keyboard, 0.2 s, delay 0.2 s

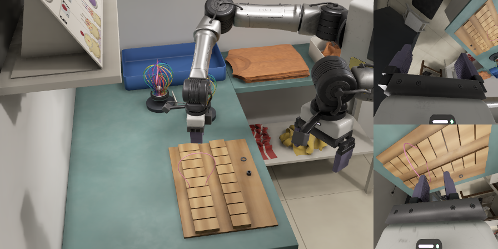R 1 954 1205, 0 100 1, 11 -1 99, 33. L 259 648 756, 0 100 0, -60 0 80, 94. Base. Camera 1976, -2 60 80, 100 3 0

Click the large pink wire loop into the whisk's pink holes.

R> f7 s15 q4
